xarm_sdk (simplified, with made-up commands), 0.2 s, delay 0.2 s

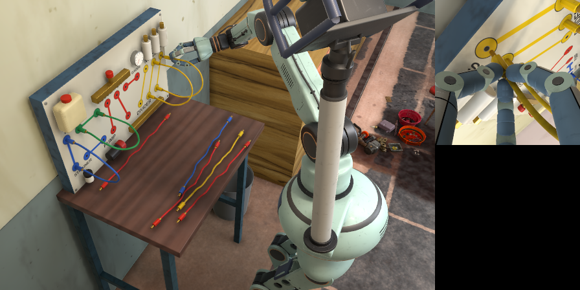R 640 -249 1064, 77 59 -24, -64 73 -25, 6, tips 0 -14 147, 9 2 145, -9 2 145. Base. Camera -132 911 1948, 32 -64 -70, -89 -45 1
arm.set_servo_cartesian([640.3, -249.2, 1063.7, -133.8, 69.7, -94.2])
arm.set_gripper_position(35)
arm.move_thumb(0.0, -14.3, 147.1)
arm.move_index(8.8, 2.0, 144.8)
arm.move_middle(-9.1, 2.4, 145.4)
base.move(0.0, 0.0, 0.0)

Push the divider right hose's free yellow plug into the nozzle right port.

arm.set_servo_cartesian([649.3, -248.9, 1063.2, -133.8, 69.7, -94.2])
arm.set_gripper_position(0)
arm.move_thumb(0.0, -13.9, 144.1)
arm.move_index(0.8, 0.2, 141.8)
arm.move_middle(0.3, 0.3, 141.1)
base.move(0.3, 0.0, 0.0)
